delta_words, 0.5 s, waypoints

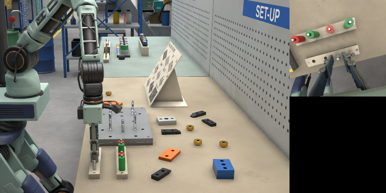R -162 575 1223, 0 100 0, 7 0 -100, 32. Base. Camera 630, 0 29 96, 100 -1 0

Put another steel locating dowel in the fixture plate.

R right 0 close 32
